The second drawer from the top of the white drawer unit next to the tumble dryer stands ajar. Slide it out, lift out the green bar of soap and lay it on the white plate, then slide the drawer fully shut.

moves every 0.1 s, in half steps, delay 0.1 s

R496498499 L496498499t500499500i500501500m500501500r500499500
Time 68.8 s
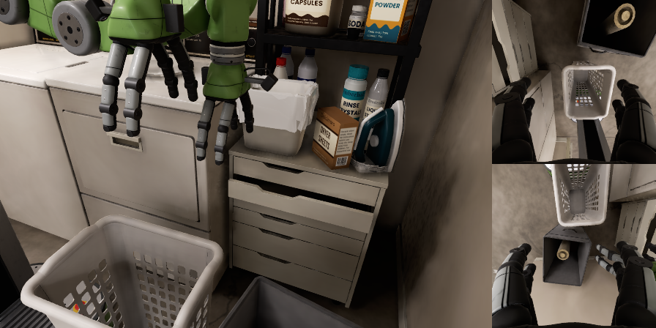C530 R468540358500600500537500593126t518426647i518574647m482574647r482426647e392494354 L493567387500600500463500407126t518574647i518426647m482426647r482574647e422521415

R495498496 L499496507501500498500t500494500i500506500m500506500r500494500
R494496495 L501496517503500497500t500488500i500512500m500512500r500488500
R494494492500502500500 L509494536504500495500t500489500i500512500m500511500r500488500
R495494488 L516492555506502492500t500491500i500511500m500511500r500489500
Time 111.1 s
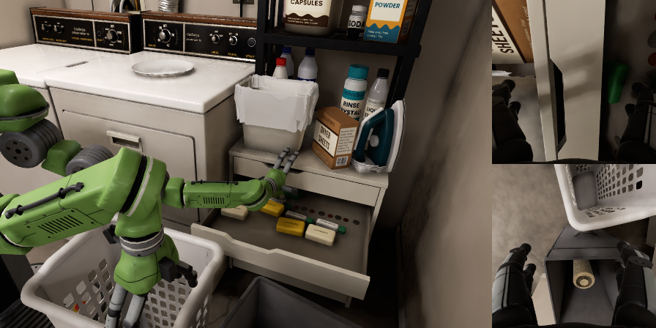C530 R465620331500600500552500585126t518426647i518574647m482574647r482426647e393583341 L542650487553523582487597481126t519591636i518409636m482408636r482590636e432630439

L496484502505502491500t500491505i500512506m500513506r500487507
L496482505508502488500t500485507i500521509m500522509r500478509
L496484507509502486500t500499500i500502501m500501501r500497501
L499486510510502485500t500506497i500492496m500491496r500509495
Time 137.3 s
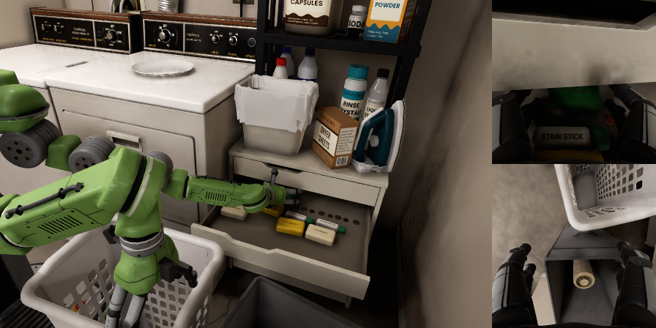C530 R465620331500600500553500585126t518426647i518574647m482574647r482426647e393583341 L541670489550542575585492448106t519561647i518439646m482439646r482561647e435621442

L491496498t500487500i500512500m500512500r500490500e488540498
L491496498500500500500t500488500i500513500m500512500r500489500e490532499
Li500506500m500505500r500490500e496510499
Lt500501500r500499500
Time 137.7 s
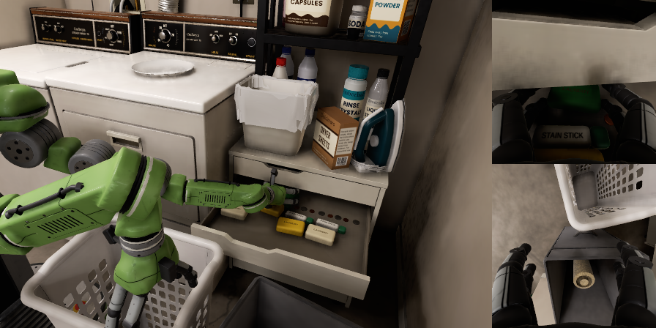C530 R465620331500600500552500585126t518426647i518574647m482574647r482426647e393583341 L541670489550542575585492448083t518549647i518450646m482448646r482553647e433627442

Lt500499501i500514500m500516500r500485500
Lt500488500i500529497m500532497r500471498
Lt500479498i500538493m500542493r500459494
Li500527494r500460494
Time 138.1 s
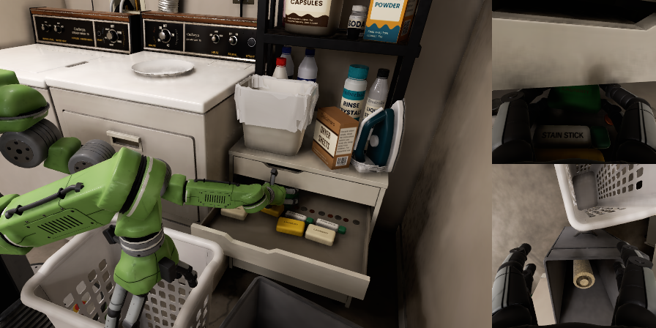C530 R465620331500600500553500585126t518426647i518574647m482574647r482426647e393583341 L541670489550542575585492448056t518542647i518469645m482450647r482551647e433627442

Lt500497500i500505500m500532496r500468497
Lt500511502i500486505m500522499r500478499
Lt500516502i500479505m500516500r500484500
Lt500515500i500480503m500511500r500489500
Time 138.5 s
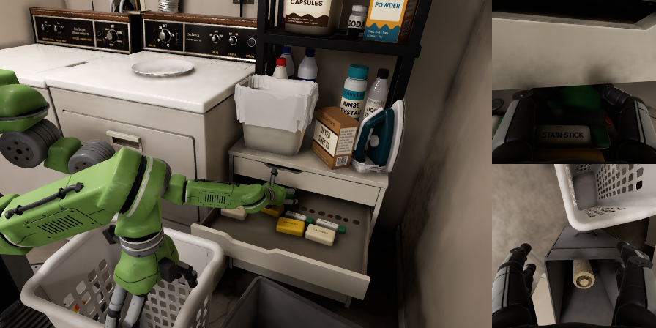C530 R465620331500600500553500585126t518426647i518574647m482574647r482426647e393583341 L541670489550542575585492448044t518538647i518478645m482450647r482551647e433627442

Lt500511500i500484501m500508500r500492500
Lt500508499i500488500m500506500r500495500
Lt500506500i500491500m500504500r500496500
Lt500496499i500491500m500504500r500494500
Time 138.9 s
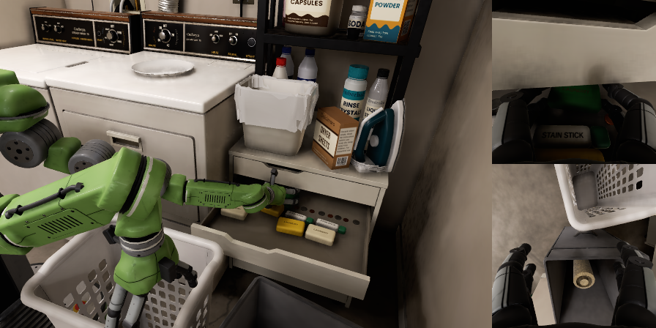C530 R465620331500600500553500585126t518426647i518574647m482574647r482426647e393583341 L541670489550542575585492448077t518552647i518459647m482450647r482553647e433627442

Li500493500r500492500
Li500494500m500506500r500491500
Li500497499r500490500
Lt500501500m500503500r500495500
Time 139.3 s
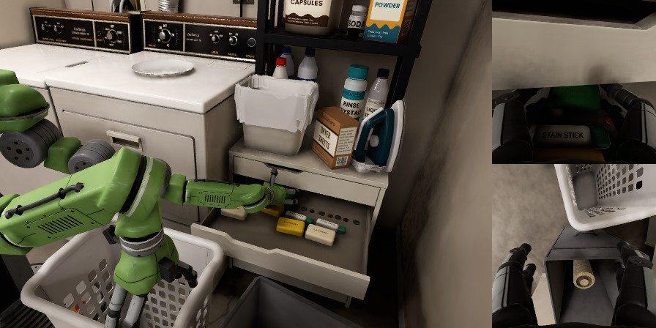C530 R465620331500600500553500585126t518426647i518574647m482574647r482426647e393583341 L541670489550542575585492448081t518547646i518451647m482449646r482552646e433627442

L493496496t500500501i500502500m500504500
L492494494t500491500i500515500m500517500r500483500
L491492489t500479498i500531497m500533497r500468497
L488492487501500498500t500470494i500543489m500547490r500453490
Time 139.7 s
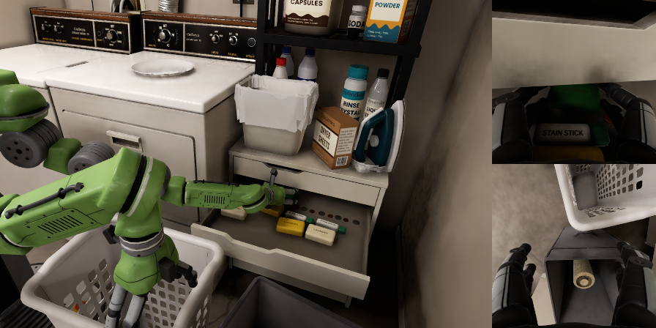C530 R465620331500600500552500585126t518426647i518574647m482574647r482426647e393583341 L540670488550542575585492448068t518542647i518458647m482449646r482551646e433629442

L487490484505498497500t500507500i500492500m500506500r500494500
L489488483507496495500t500518502i500475503r500495500
L489486483507496495500m500506500r500494500
L489486483508496494500m500508500r500492500
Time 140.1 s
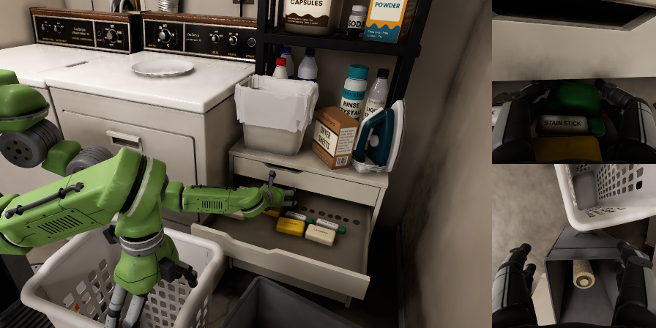C530 R465620331500600500553500585126t518426647i518574647m482574647r482426647e393583341 L539669485550539578586492449065t518542647i518462646m482449646r482551646e431633440

L490486487507496495500t500502500i500496500m500509500r500491500
Lm500510500r500490500
Lm500511500r500489500
L496496499m500512500r500488500
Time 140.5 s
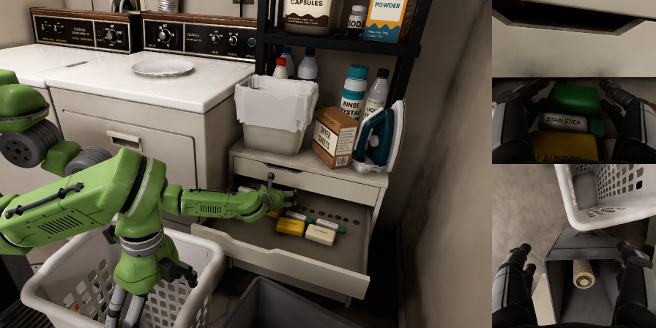C530 R465620331500600500553500585126t518426647i518574647m482574647r482426647e393583341 L538667483549535580587492451075t518546647i518454647m482449646r482551646e430634438

Li500501500m500507501r500493501
L495494496501498498500t500497500i500504500m500502500r500497500
L494490492503498500500m500501500r500498500
L492486488503498500500t500497500m500501500r500499500
L489486488503496497500t500498500i500507500m500509501r500491501
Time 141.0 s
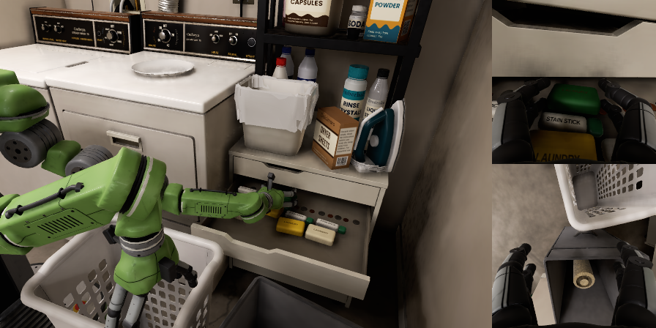C530 R465620331500600500553500585126t518426647i518574647m482574647r482426647e393583341 L538667482548534581587492451071t518544647i518457647m482448646r482552646e431633437

L491486489503496497500t500488499i500521497m500525499r500476499
L492486491t500477496i500534491m500540494r500460494
L494486495t500476494i500534488m500546490r500454490
L494492498t500511501i500482503m500509500r500491500
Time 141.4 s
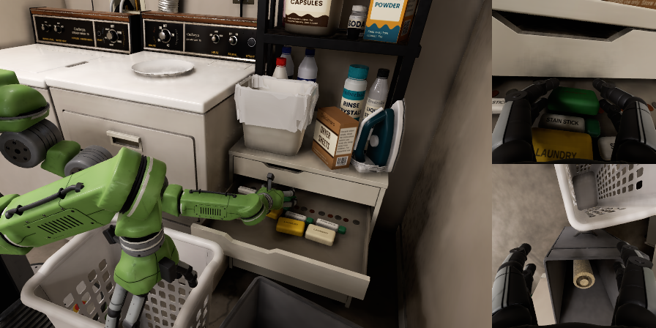C530 R465620331500600500552500585126t518426647i518574647m482574647r482426647e393583341 L537664480547533582588492453039t518531645i518476644m482450647r482550647e431633436

Li500470507m500511500r500490500
Lm500512500r500488500
Lm500515500r500485500
Lm500516499r500484499
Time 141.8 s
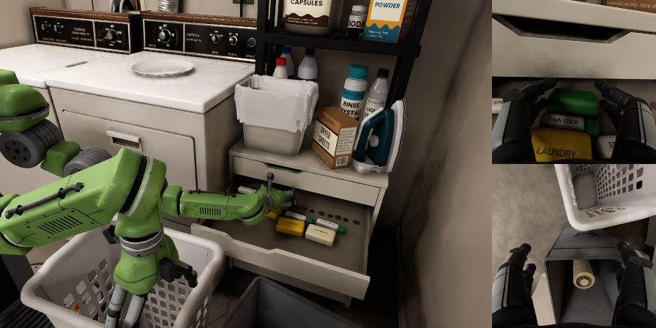C530 R465620331500600500553500585126t518426647i518574647m482574647r482426647e393583341 L537664480547533582588492453062t518540646i518462646m482449646r482551647e431633436

Lm500518499r500482499
L494494500m500520499r500480499
Lm500521499r500479499
Lm500523498r500477498
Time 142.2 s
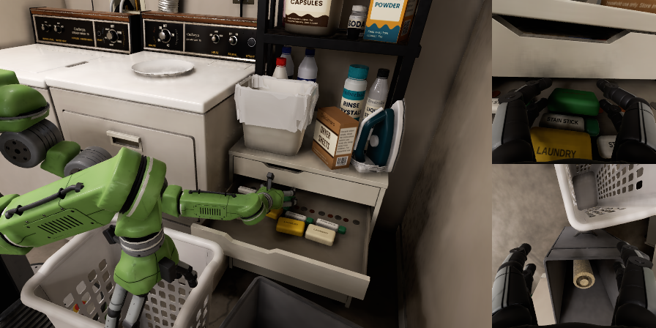C530 R465620331500600500553500585126t518426647i518574647m482574647r482426647e393583341 L537664480547533582588492453067t518542646i518459646m482449646r482551646e431633436

Lm500524498r500476498
Lm500526498r500474498
R496496499 L496492499m500527497r500473497
R496488499e503490500 L496484499m500529497r500471497e504480498
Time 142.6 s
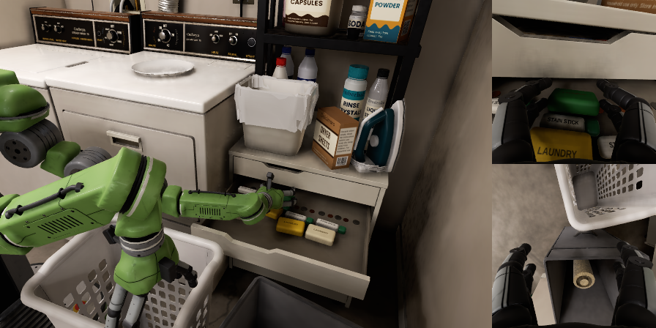C530 R465620331500600500552500585126t518426647i518574647m482574647r482426647e393583341 L537664480547533582588492453067t518542646i518459646m482450646r482550646e430634436

R496472499e503476500 L496470499m500530496r500470496e504462498
R496456499e504460498 L496452499m500532496r500468496e504450498
R494446500e504450498 L494442500m500533496r500467495e501452498
R496444499e504448498 L494440500m500535495r500466495e501452498
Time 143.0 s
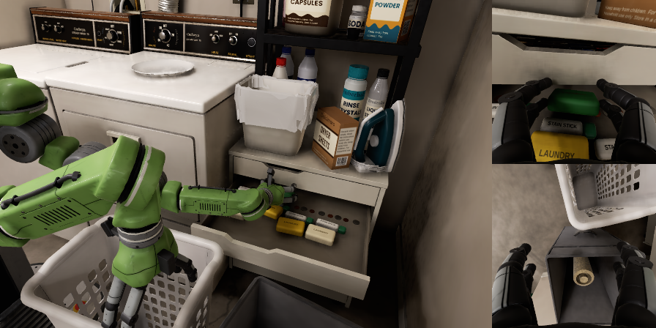C530 R465614331500600500552500585126t518426647i518574647m482574647r482426647e393577341 L537658480547533582588492453067t518542646i518459646m482450646r482550646e431628436

R496446499e504450498 L494442500m500536495r500464494e501450498
R496450499e504452498 L496444499m500537494r500463494e504448498
R496454499e503458500 L496450499m500539494r500462493e504450498
R494462500e503466500 L496458499m500540493r500460493e504450498
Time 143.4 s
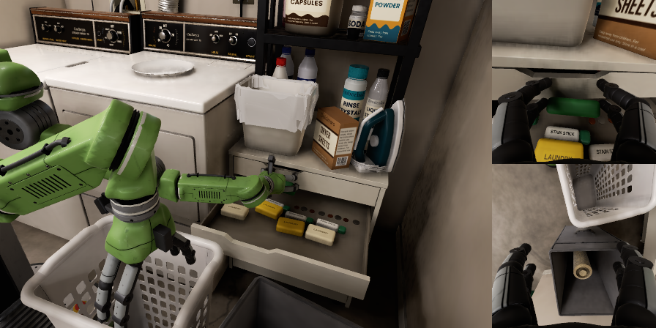C530 R465603331500600500553500585126t518426647i518574647m482574647r482426647e393566341 L537647480547533582588491453067t518542646i518459646m482450646r482550646e430619436

R494476500e503478500 L494474500m500541492r500459492e506452500
R497490500 Lm500543492r500458492e506472500
L496496502m500544491r500457491
R496500499 Lm500545491r500455491
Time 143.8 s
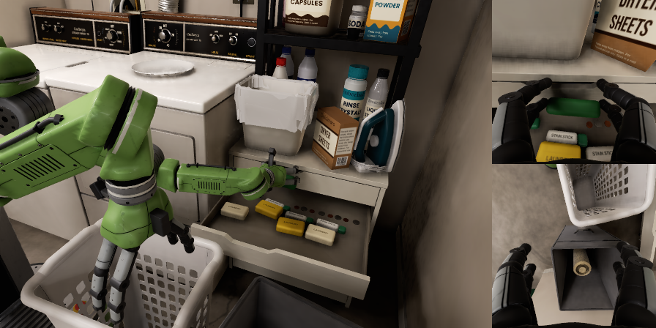C530 R465597331500600500552500585126t518426647i518574647m482574647r482426647e393560341 L537642480547533582588491453067t518542646i518459646m482450646r482550646e431611436

Lm500546490
Lr500454490
L493496496
L488502490500500500500
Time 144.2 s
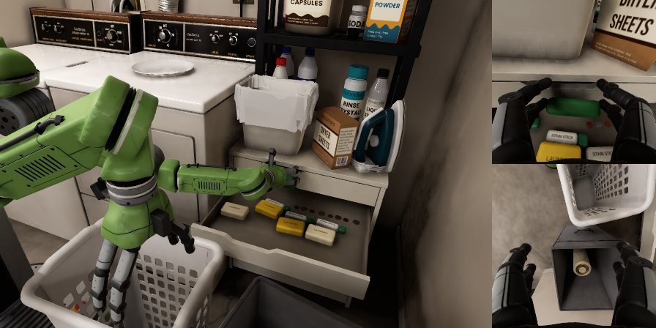C530 R465598331500600500552500585126t518426647i518574647m482574647r482426647e392561341 L537642480547533582588492453067t518542646i518459646m482450646r482550646e431611436

L481508482499498502500
L470516470499498502500
L463520461496496502500
L456524453495496503500
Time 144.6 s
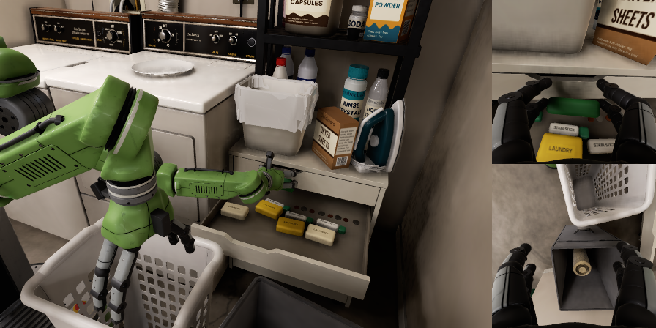C530 R465597331500600500552500585126t518426647i518574647m482574647r482426647e393561341 L534644476546534582589492454067t518542646i518459646m482450646r482550646e428616434

L456518450493496502500
L455520448493496502500
L457514448492494504500
L460514451490496505500
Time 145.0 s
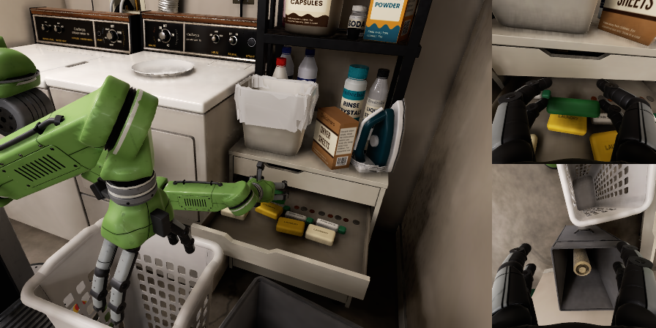C530 R465597331500600500553500585126t518426647i518574647m482574647r482426647e392561341 L525650466543539581590491457067t518542646i518459646m482450646r482550646e422624430

L466514456490496505500
L471522460490498505500e490512487
L477524462490498505500e492510488
L482526466488500505500
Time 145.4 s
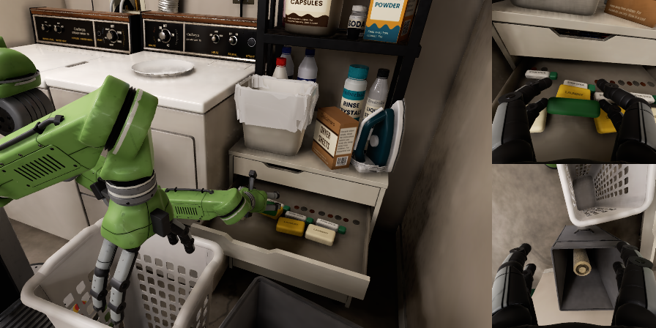C530 R465597331500600500553500585126t518426647i518574647m482574647r482426647e393561341 L518654456540546579591492459067t518542646i518459646m482450646r482550646e418628426

L486524470488500505500
L486522470486502507500
L486518470484502507500
L486514470484500507500
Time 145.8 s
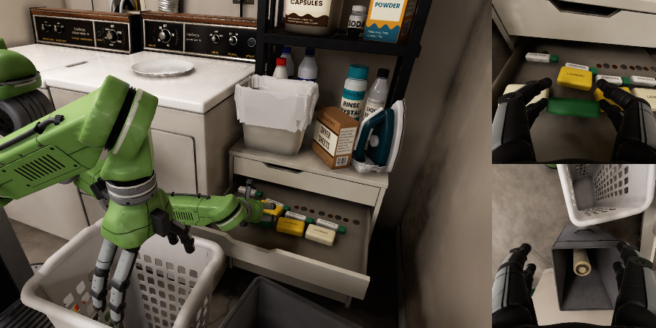C530 R465597331500600500553500585126t518426647i518574647m482574647r482426647e393561341 L515660449538555575591492460067t518542646i518459646m482450646r482550646e417630424

L485518471484500507500t500497500i500505500m500521499r500480499
L487518476484502507500t500491500i500514499m500519500r500481500
L488518480482502506500t500490499i500514498m500521499r500479499
L491516482482500506500t500498500i500504500m500515500r500484500
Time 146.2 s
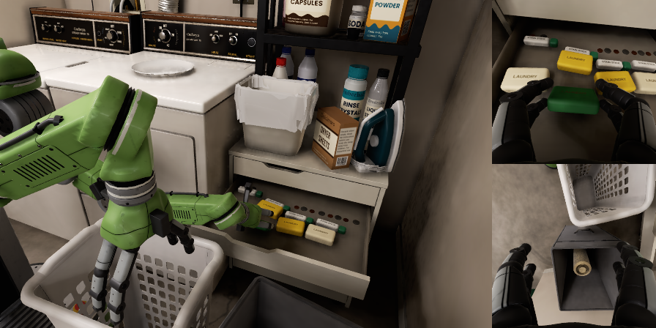C530 R465598331500600501553500585126t518426647i518574647m482574647r482426647e393561341 L513664443535565567591492460059t518538647i518463646m482450646r482551646e416629423

L490516484485500506500t500508500i500490501m500508500r500491500
L492514488488502505500t500512500i500484501m500505500r500494500
L495514490489502504500m500506500r500493500
L495510493492500504500t500504500m500508500r500492500
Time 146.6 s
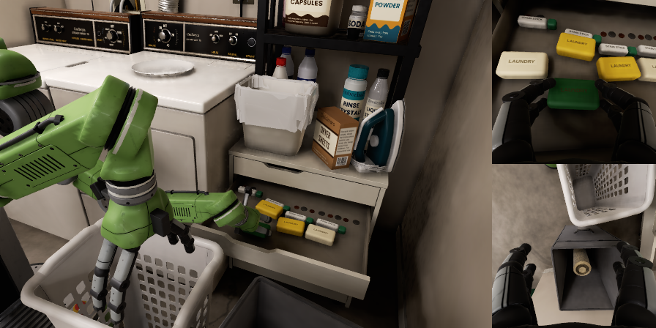C530 R465597331500600500552500585126t518426647i518574647m482574647r482426647e393561341 L511668439533573560591492460064t518541646i518462647m482449646r482551646e416630424

L495506496m500509500r500491500
Lm500511500r500490500
Lt500506500i500494500m500506501r500495500
Lt500511500i500489500m500499501r500501501
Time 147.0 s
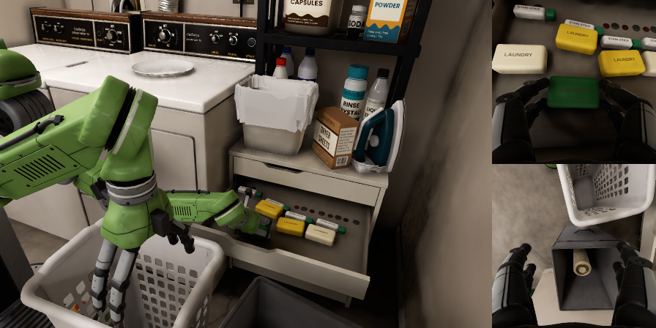C530 R465597331500600500553500585126t518426647i518574647m482574647r482426647e393561341 L511670438532576557591492460074t518545646i518455646m482449646r482551646e417629424

Lt500515500i500485500m500493502r500507501
Lm500492501r500508501
Lm500493500r500507500
Lm500496499
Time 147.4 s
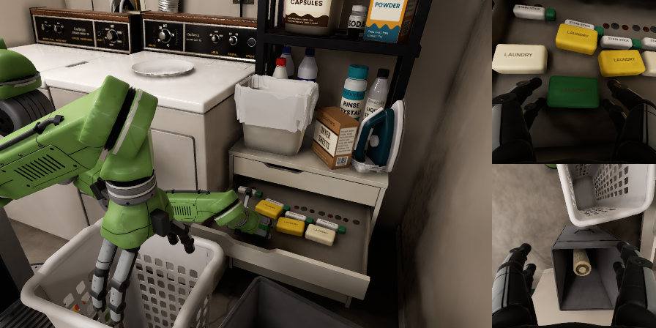C530 R465597331500600500553500585126t518426647i518574647m482574647r482426647e393561341 L511670438532576557591492460103t518560646i518441647m482443648r482557647e417629424

hold
hold
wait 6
L500498500
hold
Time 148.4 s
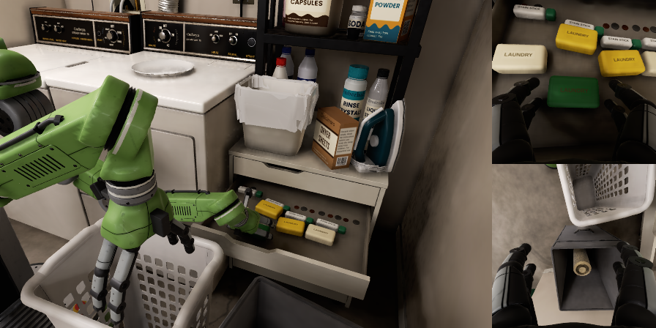C530 R465597331500600500553500585126t518426647i518574647m482574647r482426647e393561341 L511670438532576557591492460106t518561646i518439646m482439647r482560647e417630424

hold
L500498500495500503500
L500500503489502507500
L500500506481502513500
